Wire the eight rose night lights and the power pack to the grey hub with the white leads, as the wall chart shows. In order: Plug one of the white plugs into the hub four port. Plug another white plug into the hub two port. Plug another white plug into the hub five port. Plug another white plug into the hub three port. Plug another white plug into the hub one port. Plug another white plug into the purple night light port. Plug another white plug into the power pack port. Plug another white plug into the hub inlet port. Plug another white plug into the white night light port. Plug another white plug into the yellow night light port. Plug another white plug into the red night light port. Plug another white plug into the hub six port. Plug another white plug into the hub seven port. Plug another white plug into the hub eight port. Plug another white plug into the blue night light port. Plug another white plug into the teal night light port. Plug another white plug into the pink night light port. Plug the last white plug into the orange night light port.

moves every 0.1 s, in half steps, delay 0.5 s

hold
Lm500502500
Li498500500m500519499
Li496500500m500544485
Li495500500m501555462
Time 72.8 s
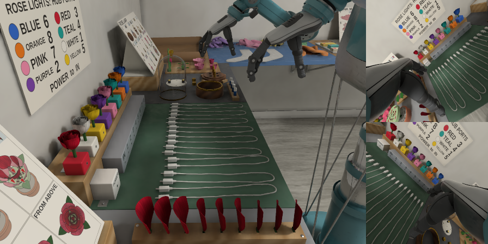C528 R533564504500600500400500498096t515488623i521606624m504606625e620546526 L556551401500600500600500502096t515512623i521394624m504394625e586508328

Lm502541456
Li498500500m502517469
hold
Lm500501494
Lm500500496
Rm500498500 Lm500500497
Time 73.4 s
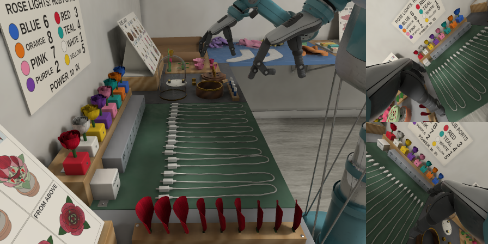C528 R533564504500600500400500498096t515488623i521606624m504606625e620546526 L556551401500600500600500502073t515512623i516395624m505452591e586508328

Ri498500500m500481499
Ri496500500m500456485
Ri495500500m501445462
Rm502459456
Ri498500500m502483469
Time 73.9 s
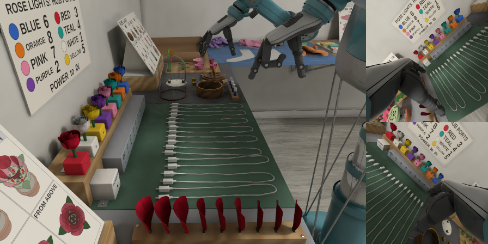C528 R533564504500600500400500498096t515488623i521606624m504606625e620546526 L556551401500600500600500502072t515512623i516394624m506456575e586508328

Rm501496487
Rm500499494
Rm500500496
Rm500500497
L502502498498504498500
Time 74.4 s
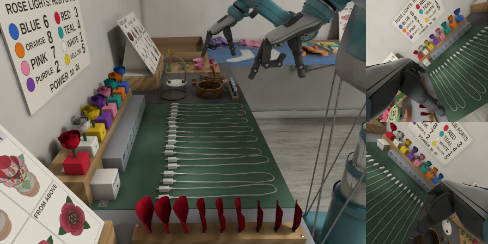C528 R533564504500600500400500498071t515488623i516604624m506544581e620546526 L556551401500600500600500502072t515512623i516394624m506456575e586508328

L505504493495508494500e505504493
L507506487495514490500
L509506483493520487500e514508483
L512506481491526485500e516508480
L516508476490532483500e522510476
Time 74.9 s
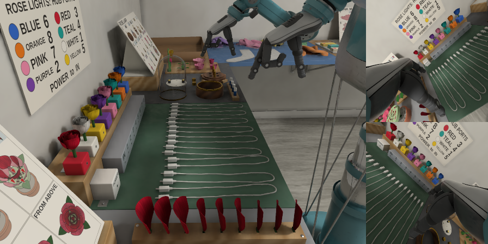C528 R533564504500600500400500498072t515488623i516605624m506544575e620546526 L557552401501600499600499501072t515512623i516394624m506456575e586508328

L516506472492538481500e528510471
L517504470494544480500e531510467
L517500468497548484500e533508465
L517498466499552486500e537506463
L515494465501554488500e539504464
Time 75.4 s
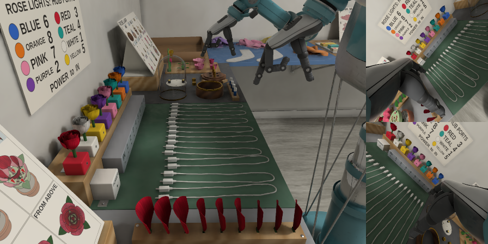C528 R533564504500600500400500498072t515488623i516605624m506544575e620546526 L560553396512599491597487481072t515512623i516394624m506456575e590509324

L513490463505556493500e541502466
L511486463508556499500e543500464
L507482463510556503500e541496466
L503478466511554509500e541494468
L499478468511550513500e539492470
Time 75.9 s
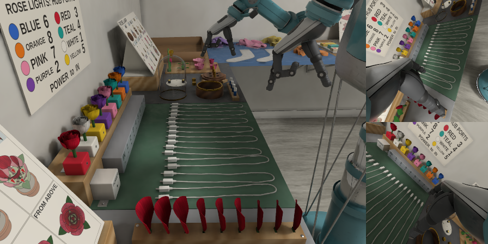C528 R533564504500600500400500498072t515488623i516605624m506544575e620546526 L565553388519596481577473442072t515512623i516394624m506456575e599511315

L497476470511546515500e538490474
L495474470512542519500e538490476
L494474474512538521500e534488479
L494474478510534521500e528488481
L492476481508528519500e523488486
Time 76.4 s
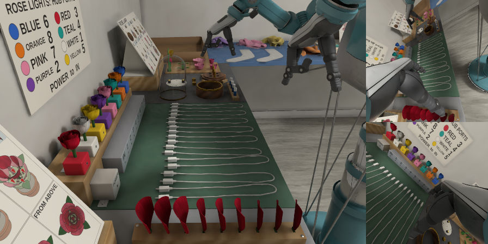C528 R533564504500600500400500498072t515488623i516605624m506544575e619546526 L566548379505599484541483411072t515512623i516394624m506456575e610510306

L493480485506522518500
L495484488503518514500
L497488492503512510500
L498492496503506506500
hold
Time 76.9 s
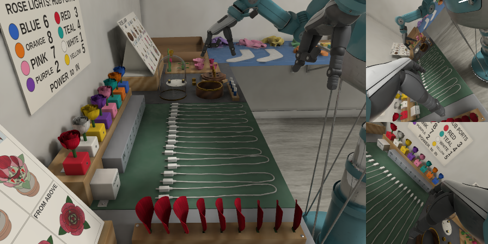C528 R533564504500600500400500498072t515488623i516605624m506544575e619546526 L563541373484599495512497401072t515512623i516394624m506456575e619507300

hold
hold
R513488489502484500500t500505501i500495501 Lt500495501i500505501
R526474478506466501500t500511501i500489501 L500498500t500489502i500511502
R533468471508454501500t500511501i500488501 L500496500t500489501i500512501
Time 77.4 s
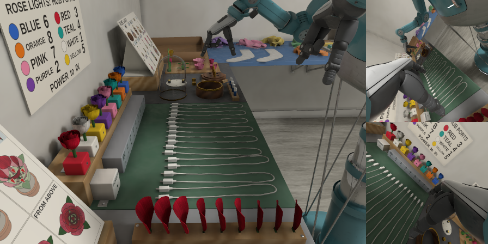C528 R533564504500600500400500498072t515488623i516605624m506544575e619546526 L562538371475597500502500400072t515512623i516394624m506456575e621506299

R535468469508448501500t500511500i499487495 Lt500489500i500513495
R533468471506444501500t500510494i499487487 Lt500490494i500511490
R532470473506442503500t500512486i501487483 Lt499489488i500512483
R530470473507442505500t500511484i501490488 Lt500489483i500510487
R530472475507442505500t501509488i502490495 Lt501491487i501510493
R530472475507442505500t501511494i501490499 Lt501489492i501510498
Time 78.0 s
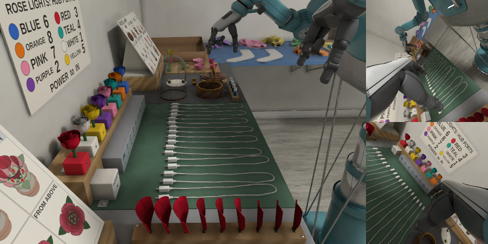C528 R539559499499600505404500473055t515499624i516593625m506544575e621543531 L562538371475597500502500400055t515501625i516407625m506456575e621505299

R530472475507442505500t501510498i501489500 Lt501489498i501511500
R530472475505442506500t501510499i501495500e489484509 Lt501489500i501505500
R530472475503442506500t501508500i501496500e486488505 Lt501492500i501505500
R530472475503444508500i500499500e486488505
R532472477503448508500t500498498i501493497m500500499e484488503 Lt499505499i500504499m500500499
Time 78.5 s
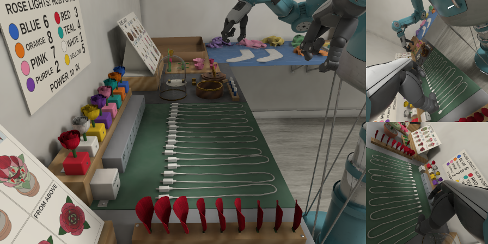C528 R547551492490599509430500428027t516516608i517573608m506544575e620537538 L562538371475597500502500400028t516484608i516426608m506456575e621505299

R528474477501458506500t500497499i500499499 Lt500498497i501510496m500500497
R524478480500466504500t500501500 Lt501499500i499500500m500501500
R521482484500474502500t500507498i500495498m500500499 Lt501497501i500498501m500500501
R515484489500480502500t500501500i500501501m500500501 Lt500499501
R509490493500488500500t500501500i500500501m500500501
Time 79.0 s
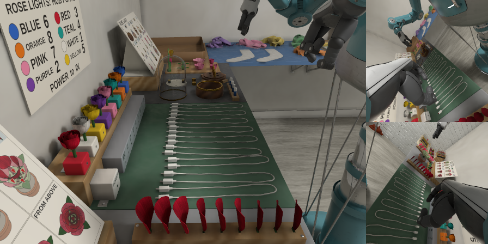C528 R554544486479598505475500403010t518529607i518564608m506544575e617533540 L562538371475597500502500400010t517471607i518436608m506456575e621505299

Ri499504501
hold
Ri500501500
hold
R500504500 L500504500
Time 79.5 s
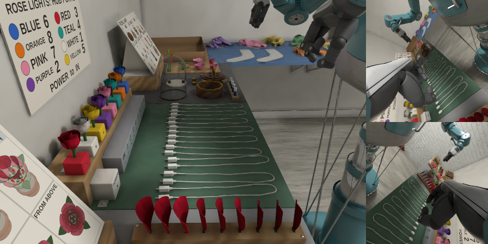C528 R560538481475597500501500400007t517530605i518561607m506543574e614531540 L562538371475597500502500400009t518470606i518437608m506456574e621505299

R500516500e503500516 L500516500e498524502
R498532500e502506526 L500532500e496546502
R498546500e502518526 L500548500e496558502
R498556500e506526524 L498556500e498558502
R500558500e508528519 L500556500e498556500
R502548500e503530516 L500546500e496548500
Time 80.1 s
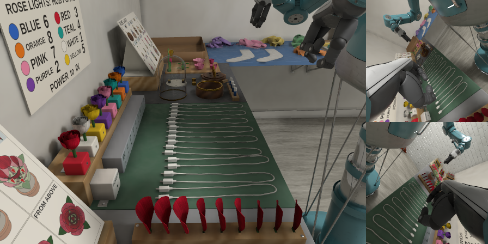C528 R560540481476597500502500400008t517531606i518563607m506544574e614531541 L562539371475597500502500400008t517470606i518437608m506456574e621507299

R502542500e499530512 L500542500e496546498
R500542500e499528514 L500544500e496546498
R500542500e497528514 L500542500e496546498
R500538500e497526514 L500538500e494544499
R500528500e493522513 L500528500e494542499
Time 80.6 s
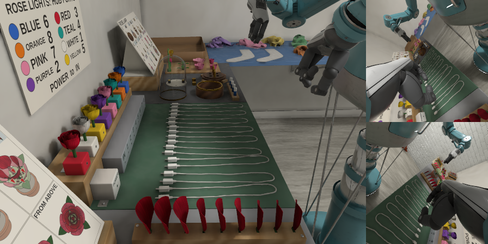C528 R560553481476597500502500400008t517531606i518563607m506544574e615538546 L562553371475597500502500400008t517470606i518437608m506456574e621522299

R500514500e497506512 L502514500e496526498
hold
hold
hold
hold
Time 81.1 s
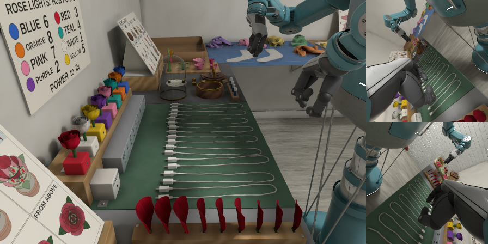C528 R560563481476597500502500400008t517531606i518563607m506544574e614545550 L562563371475597500502500400008t517470606i518437608m506456574e620533299

hold
E503501
E514504
R500500500 E525508
E525508
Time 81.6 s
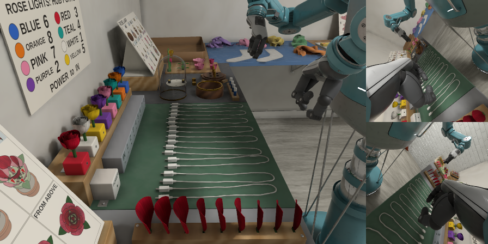C528 R560564481476597500502500400008t517531606i518563607m506544574e614544551 L562563371475597500502500400008t517470606i518437608m506456574e620534299

hold
hold
hold
hold
hold
hold
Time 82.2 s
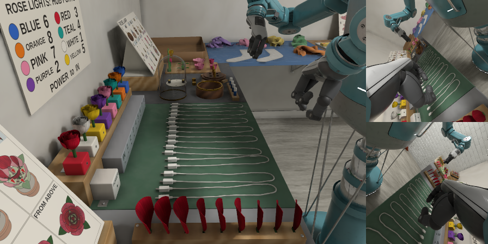C528 R560564481476597500502500400008t517531606i518563607m506544574e614544551 L562563371475597500502500400008t517470606i518437608m506456574e620535299

hold
B503502500
B512506499
B524512498
R494502498500500500500 B536517498
B545522497
B551525496
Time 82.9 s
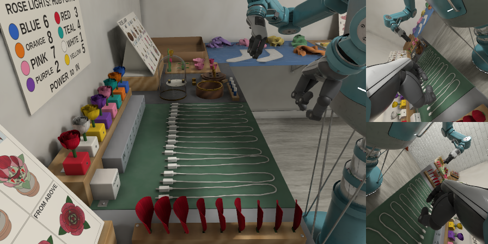C528 R560563481476597500502500400008t517531606i518563607m506544574e614544550 L562563371475597500502500400008t517470606i518437608m506456574e619535298

B554526496
B555527496
B553526496
B548523497
B540520498
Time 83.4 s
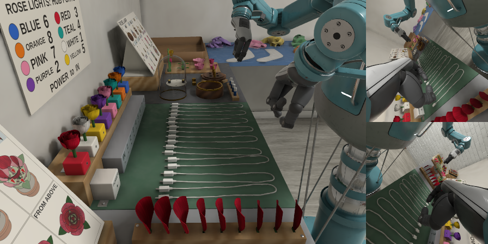C528 R540564471475597500501500400008t517531606i518563607m506544574e595544541 L541563361475597500501500400008t517470606i518437608m506456574e598535289

B531515498
B520510498
B508504499
hold
hold
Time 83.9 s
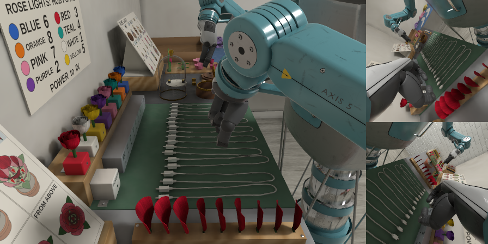C528 R512564459476597500500500400008t517531606i518563607m506544574e569544527 L512563349476597500500500400008t517470606i518437608m506456574e568535275

L500500500
hold
hold
hold
R490528504
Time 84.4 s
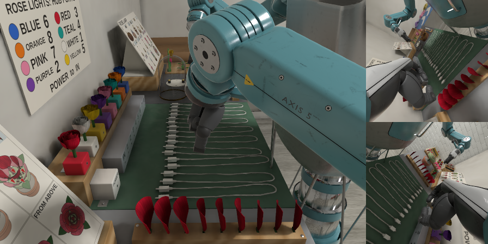C528 R508563457475597500499500400008t517531606i518563607m506544574e564544525 L508563347475597500500500400008t517470606i518437608m506456574e563535273

R478560508500500502500
R470588512500500506500
R466602514500500512500
R464608514500500516500
R464610514500500518500
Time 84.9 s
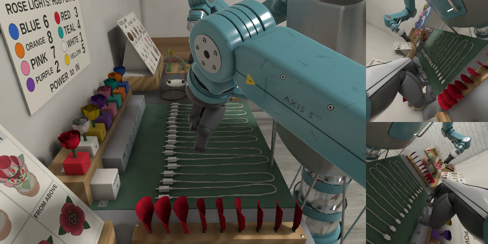C528 R507565457475597500500500400008t517531606i518563607m506544574e565545525 L507563347475597500500500400008t517470606i518437608m506456574e563535273

R464612514500500520500
R464610514502500520500
R468598514502502516500
R472580512500502512500
R480558508500500508500
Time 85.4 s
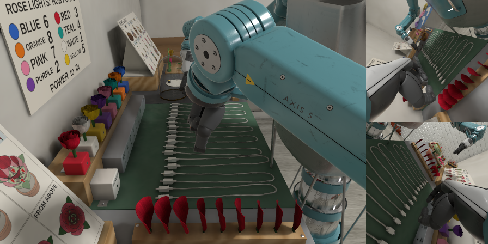C528 R498591460466594500500499400008t517531606i518563607m506544574e571554521 L507563347475597500500500400008t517470606i518437608m506456574e563535273

R486540504
R492520502
hold
R500500500
hold
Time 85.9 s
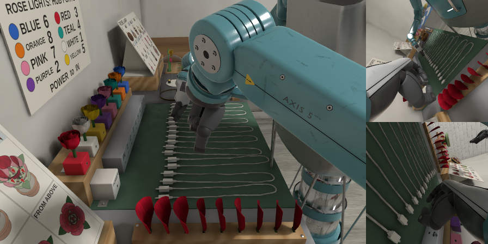C528 R490615464455589500500500400008t517531606i518563607m506544574e573562515 L507563347475597500500500400008t517470606i518437608m506456574e563535273

hold
R514512500500500502500
R528526500
R532534500
R526536500
R516536500
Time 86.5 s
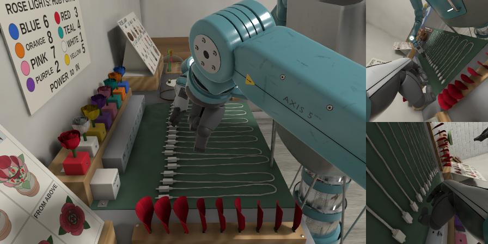C528 R489617464454589500500500400008t517531606i518563607m506544574e573563514 L507563347475597500500500400008t517470606i518437608m506456574e563535273

R504532500
R490520500
R476506500
R468500500
R470500500
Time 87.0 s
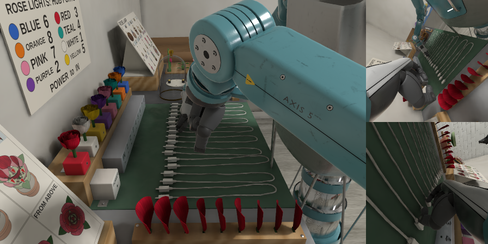C528 R495625464453588500499500400008t517531606i518563607m506544574e578565514 L507563347475597500500500400008t517470606i518437608m506456574e563535273

R480500500
hold
R500500500
hold
hold
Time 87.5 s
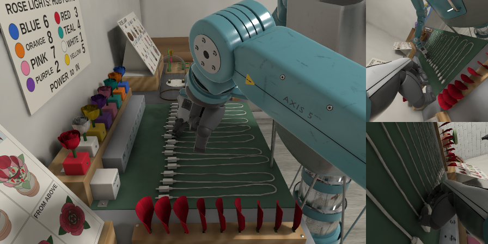C528 R490628464453588500500500400008t517531606i518563607m506544574e574567510 L507563347475597500500500400008t517470606i518437608m506456574e563535273

hold
Rt500502500i500498500
Rt500505500i500496500
Ri500496500
Ri500495500
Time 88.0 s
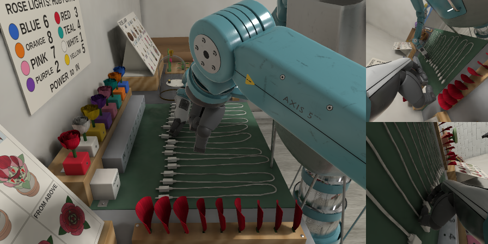C528 R489628464453588500500500400008t517531606i518563607m506544574e573567510 L507563347475597500500500400008t517470606i518437608m506456574e563535273

Rt500498500i500499500
Rt501505497i501493497m500500498
Rt502514492i503486491m500500497
Rt503520488i504481487m500500497
R500496500i504481488m500500497
R496470502m500500497
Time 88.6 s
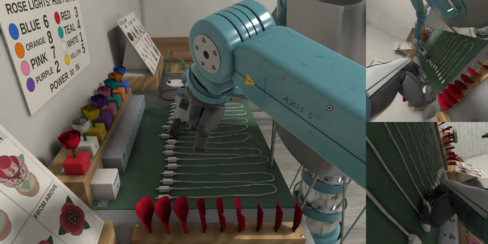C528 R489628464453588500500500400002t517534606i518560608m506544574e573567510 L507563347475597500500500400008t517470606i518437608m506456574e563535273

R484446506502500500500t502520488m500500497
R450444517508500500500i504480487m500500497
R418460527512500500500
R408486527t502520487m500500497
R418510523504500500500
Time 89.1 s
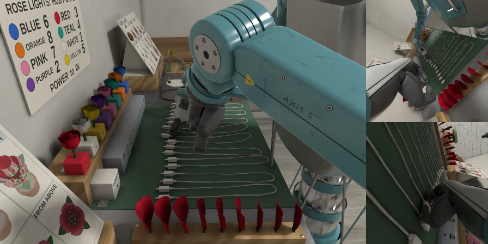C528 R489627464454589500500500400001t518535606i519559608m506544570e573566511 L507563347475597500500500400008t517470606i518437608m506456574e563535273

R444524511m500500497
R466526504
R484518500502502500500
Rm500501499
R500500500
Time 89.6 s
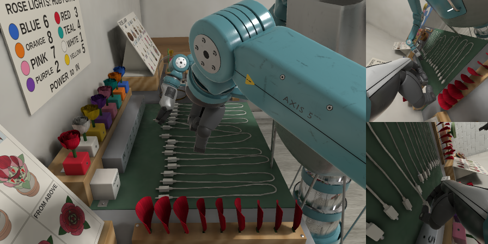C528 R472618469454588505500506400001t518535607i518558608m506544566e558564507 L507563347475597500500500400008t517470606i518437608m506456574e563535273

hold
hold
R496504484500494500500
R492508470500490502500
R490508472500492502500
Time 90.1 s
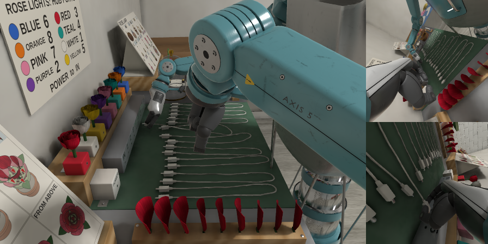C528 R466622470454588507499507400001t518535607i518558608m506544563e553564503 L507563347475597500500500400008t517470606i518437608m506456574e563535273

R488504484
R484500494
R482500498
R482500500
R480498500
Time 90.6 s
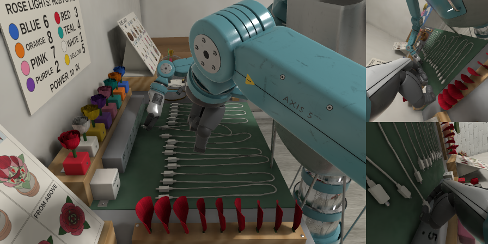C528 R464623466453588505504507400001t518535607i518558608m506545563e551565500 L507563347475597500500500400008t517470606i518437608m506456574e563535273

R478498502500500500500
R474496502
R472496504
R472496504
hold
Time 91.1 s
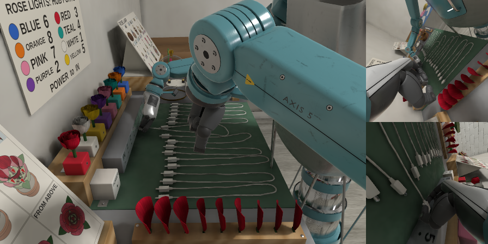C528 R460624465453588504504507400001t518535607i518558608m506545563e547564497 L507563347475597500500500400008t517470606i518437608m506456574e563535273

hold
R486496504
hold
hold
R494496502
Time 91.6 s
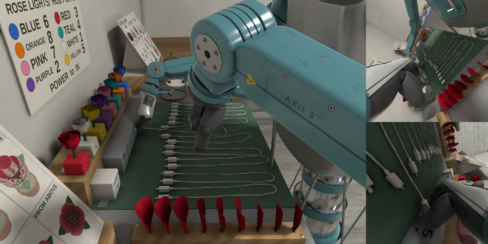C528 R457624465454589504505507400001t521535606i519559608m506545563e543563494 L507563347475597500500500400008t517470606i518437608m506456574e563535273

R502498502
R504498502
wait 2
Rt500515491i503484490
R500498500t500505497i501494497
Rt500499500i499500500
Rt500498500i499501500
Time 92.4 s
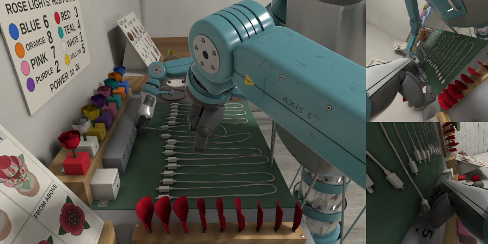C528 R457624465453588504504507400001t520535606i518559609m506545563e544563495 L507563347475597500500500400008t517470606i518437608m506456574e563535273

R498500502t500498500i500502500
R502498502t500497501i500503500
R526488500t500496500i500504499
R554478493t500498500
R576474471498504500500t499499499m500499504
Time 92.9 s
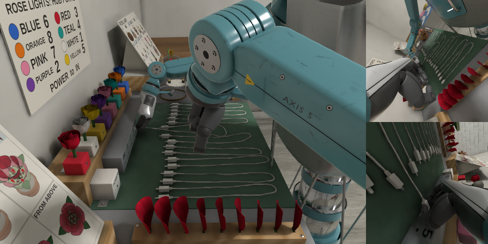C528 R458623465453588504504507400002t520534607i518559609m506545563e544563495 L507563347475597500500500400008t517470606i518437608m506456574e563535273

R583476445494508498500m500500506
R581484423492508498500t498500500m500500506
R571492415492508498500m500500506
R559498419492508498500m500499505
R547498431494506500500
